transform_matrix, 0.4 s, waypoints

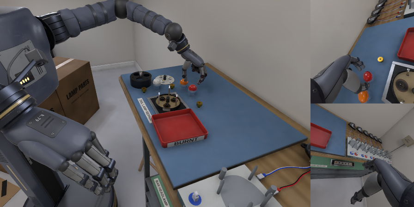R 431 -262 208, 0 0 -100, 100 0 0, 96, tips 15 -12 123, 21 106 124, 4 106 125, -13 107 122, -28 104 102. L 637 308 104, 0 0 -100, -99 12 0, 44, tips 14 -17 124, 24 -77 125, 6 -76 125, -10 -40 65, -21 -39 59. Base. Camera 595 -431 497, -14 79 -59, 98 18 1
right matrix: 0.000 1.000 -0.001 0.431 1.000 0.000 -0.001 -0.262 -0.001 -0.001 -1.000 0.208; gripper: 0.096; thumb: 0.015 -0.012 0.123; index: 0.021 0.106 0.124; middle: 0.004 0.106 0.125; ring: -0.013 0.107 0.122; little: -0.028 0.104 0.102
left matrix: -0.117 -0.993 0.000 0.637 -0.993 0.117 -0.003 0.308 0.003 -0.001 -1.000 0.104; gripper: 0.044; thumb: 0.014 -0.017 0.124; index: 0.024 -0.077 0.125; middle: 0.006 -0.076 0.125; ring: -0.010 -0.040 0.065; little: -0.021 -0.039 0.059
base: 0.000 0.000 0.000

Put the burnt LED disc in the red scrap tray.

right matrix: 0.000 1.000 0.000 0.430 1.000 0.000 -0.001 -0.261 -0.001 0.000 -1.000 0.208
left matrix: 0.082 -0.997 -0.007 0.572 -0.997 -0.082 -0.004 0.248 0.003 0.007 -1.000 0.128; gripper: 0.045; ring: -0.010 -0.040 0.066
base: 0.000 0.000 0.001
